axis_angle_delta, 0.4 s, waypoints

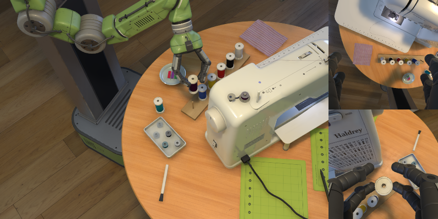R 529 -95 222, 44 -44 -78, -70 -71 0, 26, tips 18 -21 146, 18 21 146, -18 22 146, -18 -21 147. L 673 211 412, 8 -10 -99, -10 -99 9, 126, tips 18 74 147, 18 -74 147, -18 -74 147, -18 74 147. Camera 911 -665 1234, -35 37 -86, 84 52 -11

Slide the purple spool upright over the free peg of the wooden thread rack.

right position: -0.2 0.1 -5.4; rotation: 0.08 -0.03 -1.00 1.0; gripper: 2.7; index: 0.0 0.1 0.0; middle: 0.0 -1.0 -0.2; ring: 0.0 0.8 -0.3
left rotation: 0.49 -0.86 -0.11 0.1
